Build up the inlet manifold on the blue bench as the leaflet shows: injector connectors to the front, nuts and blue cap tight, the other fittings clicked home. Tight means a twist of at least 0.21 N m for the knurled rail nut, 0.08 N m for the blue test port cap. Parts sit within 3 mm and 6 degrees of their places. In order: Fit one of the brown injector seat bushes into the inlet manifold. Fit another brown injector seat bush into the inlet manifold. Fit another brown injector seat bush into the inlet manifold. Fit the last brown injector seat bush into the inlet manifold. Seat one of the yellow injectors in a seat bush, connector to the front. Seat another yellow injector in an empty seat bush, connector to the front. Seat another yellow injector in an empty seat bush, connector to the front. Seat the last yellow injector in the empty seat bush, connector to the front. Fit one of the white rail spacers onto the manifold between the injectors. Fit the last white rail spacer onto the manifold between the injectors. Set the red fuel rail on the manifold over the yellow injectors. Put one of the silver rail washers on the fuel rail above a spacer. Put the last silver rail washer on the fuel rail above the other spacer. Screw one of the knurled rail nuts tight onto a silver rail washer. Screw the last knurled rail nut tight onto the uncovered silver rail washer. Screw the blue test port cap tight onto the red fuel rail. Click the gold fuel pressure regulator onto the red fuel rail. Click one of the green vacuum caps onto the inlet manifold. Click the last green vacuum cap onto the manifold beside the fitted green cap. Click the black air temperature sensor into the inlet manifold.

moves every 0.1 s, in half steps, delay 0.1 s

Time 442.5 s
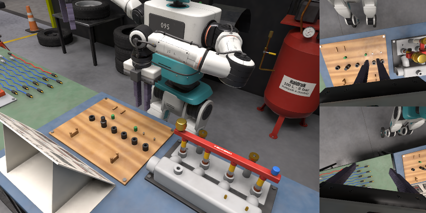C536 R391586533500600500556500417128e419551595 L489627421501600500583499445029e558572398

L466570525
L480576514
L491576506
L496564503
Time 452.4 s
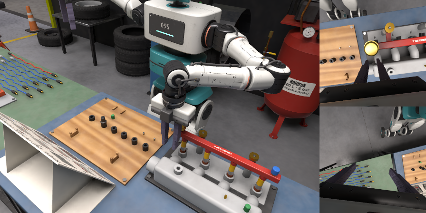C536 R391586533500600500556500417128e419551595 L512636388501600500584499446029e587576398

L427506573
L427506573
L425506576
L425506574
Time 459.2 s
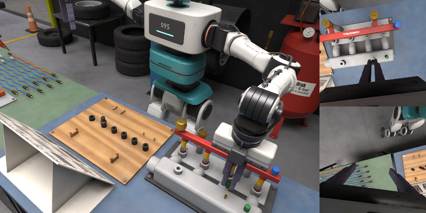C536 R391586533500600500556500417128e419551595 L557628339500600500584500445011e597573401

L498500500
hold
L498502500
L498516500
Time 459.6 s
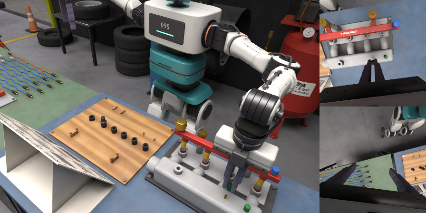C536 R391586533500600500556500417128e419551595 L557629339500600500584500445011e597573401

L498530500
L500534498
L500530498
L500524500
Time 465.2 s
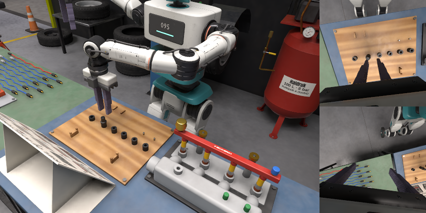C536 R390586533500600500556500417128e419551595 L450638428501600500583499445032e523576414

L493524505
hold
hold
hold
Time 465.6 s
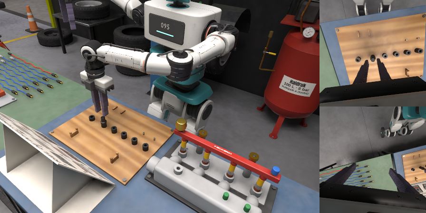C536 R391586533500600500556500417128e419551595 L449642430500600500584500445032e522578415

hold
hold
L500514500
L500528500
L502536498
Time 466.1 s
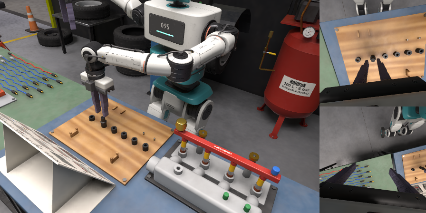C536 R391586533500600500556500417128e419551595 L449645430500600500584500445032e522580415

L502536498
L500530500
L500522500
L500512500
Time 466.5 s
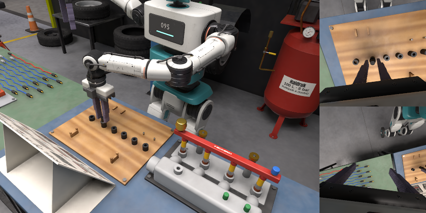C536 R391586533500600500556500417128e419551595 L449652429500600500584500445032e522583415

hold
hold
L500500500500500500468
hold
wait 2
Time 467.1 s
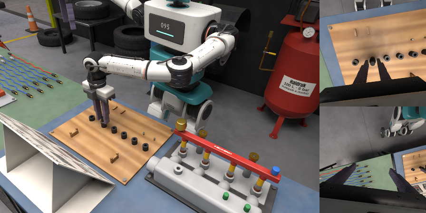C536 R391586533500600500556500417128e419551595 L449652429500600500584500445018e522584415

hold
hold
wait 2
L500478500e502484498
L505456495e505470493
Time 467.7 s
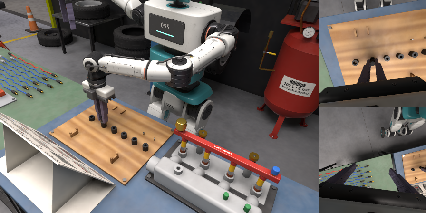C536 R391586533500600500556500417128e419551595 L449652429500600500584500445017e522582415

L528452474
L554462451
L569472436
L575476433
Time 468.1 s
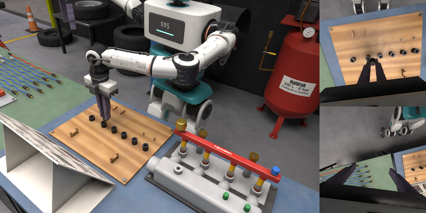C536 R391586533500600500556500417128e419551595 L459642420500600500584500445017e533578407

L574478431
L574476431e575484467
L576476430e576480471
L576478430
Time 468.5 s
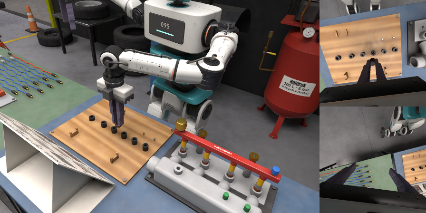C536 R391587533500600500556499417128e419552595 L473637407500600500584500445017e550575400

L574478431
L574478431
L574478431
L574478431
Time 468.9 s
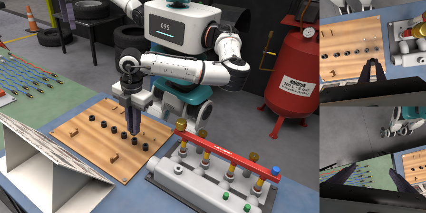C536 R391586533500600500556500417128e419552595 L490632391500600500583500445017e566574397

L574478431e561488498
L576478430e557486501
L576478430e549486503
L574478431
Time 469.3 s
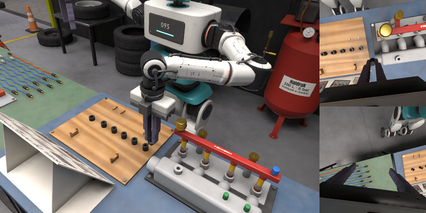C536 R391586533500600500556500417128e419552595 L509627374500600500583500445017e579572397

L571476433
L566480438
L549498456
L530512474
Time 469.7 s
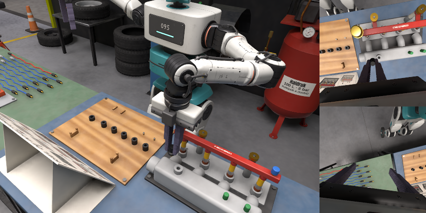C536 R391586533500600500556500417128e419552595 L522623362500600500584500445017e586571398

L514512487
hold
hold
hold
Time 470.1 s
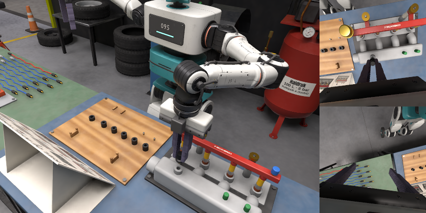C536 R391586533500600500556500417128e419552595 L524625360500600500584500445017e587572398

L498516500
L498532500
L500534500
L500526500
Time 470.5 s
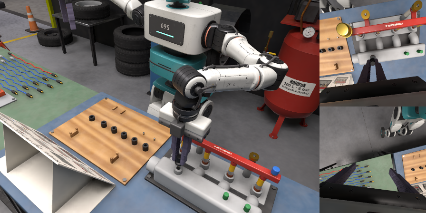C536 R391586533500600500556500417128e419552595 L524630360500600500584500445017e587574398

L498520500
L500520500
L500518500
L500518500
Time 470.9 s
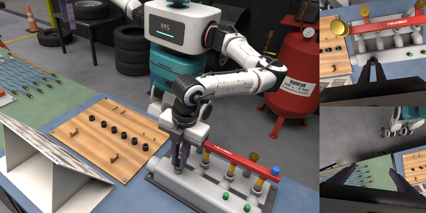C536 R391586533500600500556500417128e419552595 L524635360500600500584500445017e588575398

L500516500
L500522500
L500524500
hold
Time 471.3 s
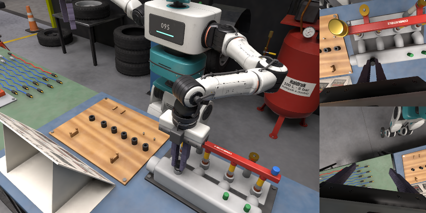C536 R391586533500600499556499417128e419552595 L524635360500600499584500445017e588576398

hold
L498516500
L498508500
L498502500
L498496500
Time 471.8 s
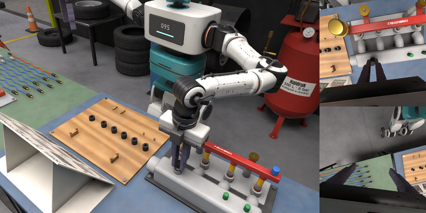C536 R391586533500600500556500417128e419552595 L524635360500600500584500445017e588576398

L498494500
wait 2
L498494500500500500512
Le500492500
hold
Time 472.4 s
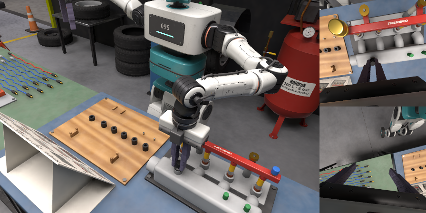C536 R391586533500600500556500417128e419551595 L524635360500600500584500445017e588575398

hold
hold
hold
hold
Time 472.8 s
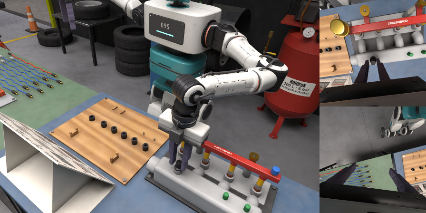C536 R391586533500600500556500417128e419551595 L524634360500600500584500445029e588575398

hold
hold
L500482500
L500460500
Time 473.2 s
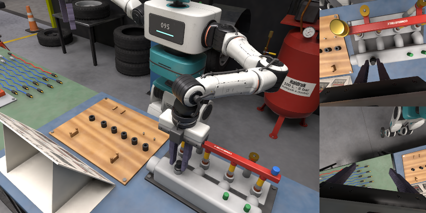C536 R391586533500600500556500417128e419551595 L524633360500600500584500445029e588574398

L495440505
L487434517500500500540
L465448541500500500540
L445468564502500500540e473482497
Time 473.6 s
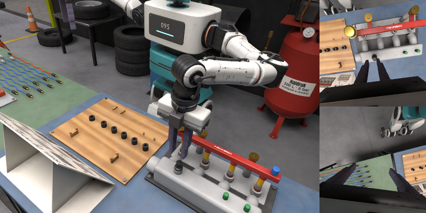C536 R391586533500600500556500417128e419551595 L520620364500600500584500445029e585570398

L435484576502500500540
L432490578500500500540
L432494580500500500540
L432494580502500500540
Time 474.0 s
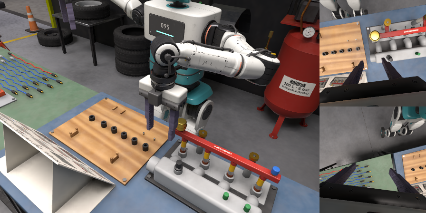C536 R391586533500600500556500417128e419551595 L504617383500600499584500445090e576568397

L432492580502500500540
L432492578500500500528e442488503
L435494576e440488505
L440494569e440492507
